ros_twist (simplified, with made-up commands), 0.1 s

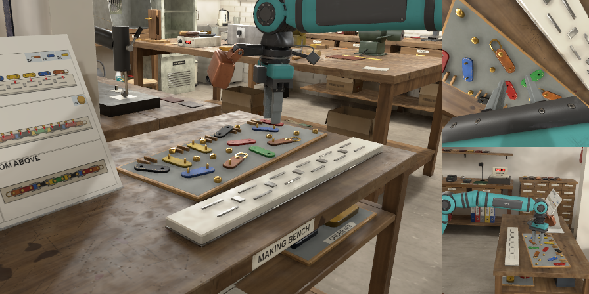R 799 -238 83, 0 1 -100, -61 79 1, 40. Camera 512 704 333, 38 -87 -32, -91 -41 2

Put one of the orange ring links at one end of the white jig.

twist: {linear: {x: -0.037, y: -0.066, z: -0.060}, angular: {x: 0.00, y: 0.01, z: 0.58}}
gripper: {position: 0.040}
